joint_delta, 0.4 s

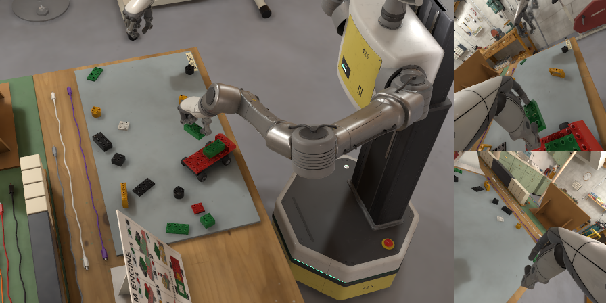R joints 81 84 -85 98 98 -42 5, 694 -435 163, 0 0 -100, 90 43 0, 3, tips 17 37 122, 18 66 124, 7 47 80, -11 43 71. L joints 93 47 -95 114 66 -38 43, 617 -22 121, 1 0 -100, -54 84 0, 28, tips 15 -20 123, 17 -80 123, 7 -48 68, -11 -46 61. Torso joints 604. Base. Camera 951 1218 1518, -22 -61 -76, -96 29 4

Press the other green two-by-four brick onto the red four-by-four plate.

R500500500498501500499501t500500500i500500500m499500500r500500500 L491573470515602561317485t500493498i501507498m500500500r500500500 B500500500
